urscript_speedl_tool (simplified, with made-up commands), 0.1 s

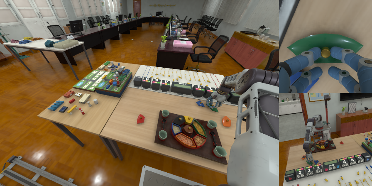R 642 643 539, 0 100 -1, 28 -1 -96, 13, tips 18 -14 147, 18 15 147, -18 12 146, -18 -13 146. Base. Head 15 42. Camera 674, 0 67 74, 100 0 0

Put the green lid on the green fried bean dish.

speedl(in_tool([-0.006, 0.003, -0.004, 0.00, 0.00, 0.00]), a=5)
rq_move(255)
set_thumb([0.000, 0.000, 0.000])
set_index([0.000, 0.000, 0.000])
set_middle([0.000, 0.000, 0.000])
set_ring([0.000, 0.014, -0.006])
set_base([0.000, 0.000, 0.00])
set_head([0.00, 0.00])
